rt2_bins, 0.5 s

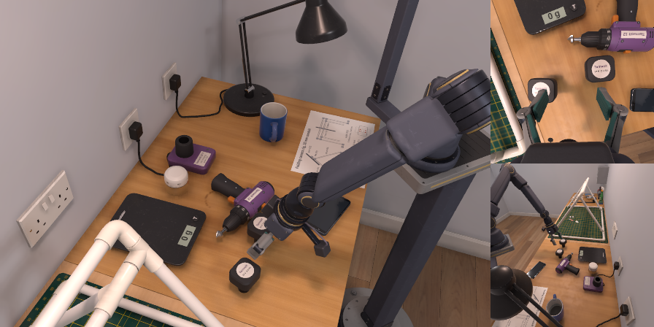R 487 -23 111, 18 -32 -93, -87 -49 0, 82. Camera 819 481 922, -34 -63 -70, -90 44 4

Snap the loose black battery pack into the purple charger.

0 157 161 126 128 129 124 38
